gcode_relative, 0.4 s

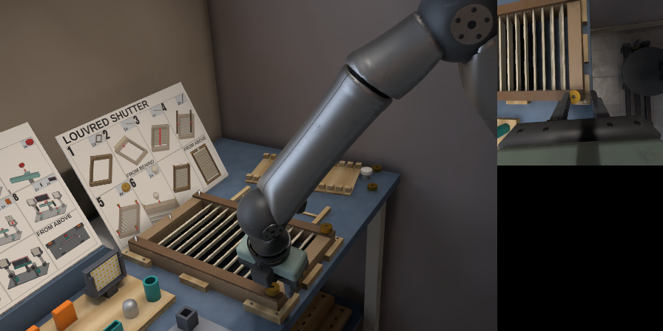R 488 115 870, 14 -35 -93, -99 -5 -13, 38. Base. Camera 117 687 1459, 52 -72 -45, -83 -55 -8

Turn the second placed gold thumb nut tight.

G91 G1 X-12.4 Y-15.6 Z-0.7 A-0.1 B-0.3 C1.6 S38.3
